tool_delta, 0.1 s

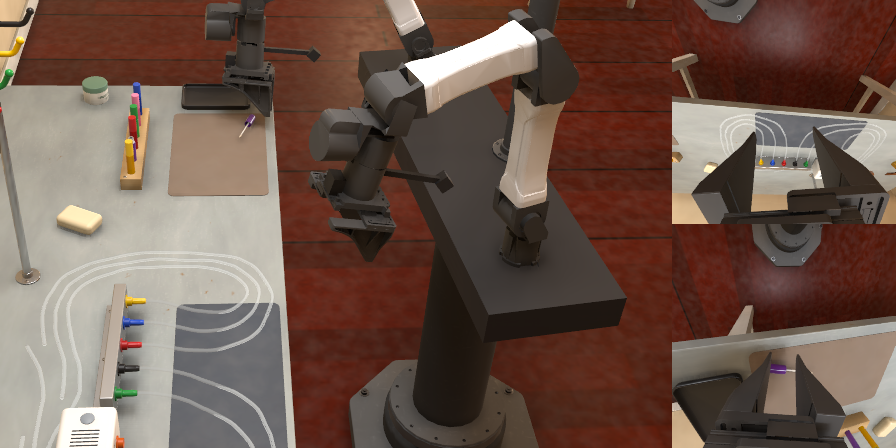R -84 1122 1792, -4 98 -21, -6 -22 -97, 32. L 93 965 1179, -27 96 -8, 30 0 -95, 75. Camera 1163, 3 62 78, 100 -5 0

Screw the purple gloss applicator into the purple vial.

R499505500496500541500 L500500500
